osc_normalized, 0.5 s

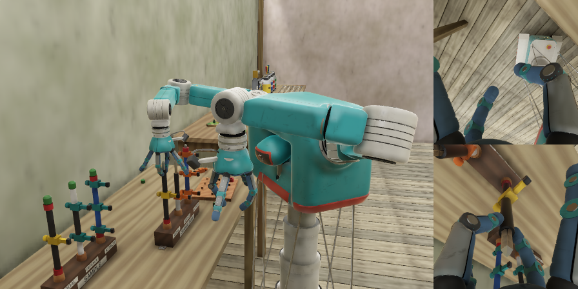R 441 -172 267, -1 0 -100, 57 82 -1, 13, tips 0 -13 123, 83 0 119, 0 14 123, -84 0 118. L 389 360 367, 0 0 -100, 75 -66 0, 30, tips 0 22 123, 96 0 109, 0 -22 123, -96 0 108. Base. Camera 666 1101 728, -30 -91 -28, -95 32 -2

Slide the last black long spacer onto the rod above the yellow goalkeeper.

[-0.002, -0.018, 0.147, 0.000, 0.001, -0.007, 0.58, 0.000, -0.069, 0.010, 0.020, 0.000, -0.014, 0.000, 0.071, 0.011, -0.006, 0.000, 0.000, 0.000, 0.000, 0.000, 0.000, 0.000, 0.000, 0.51, 0.000, 0.000, 0.000, 0.000, 0.000, 0.000, 0.000, 0.000, 0.000, 0.000, 0.000, 0.000, 0.000, 0.000, 0.000]
